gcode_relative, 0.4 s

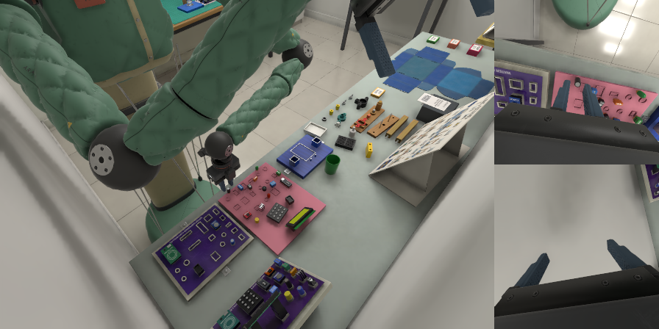R 863 151 1493, 78 -27 -57, -58 4 -81, 110. L 442 85 841, 0 0 -100, -9 100 0, 25. Camera 982 -190 1649, -53 37 -76, 62 78 -6

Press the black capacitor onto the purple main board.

T1 G91 G1 X0.2 Y-0.4 Z0.0
T2 G91 G1 X0.0 Y2.1 Z-2.8
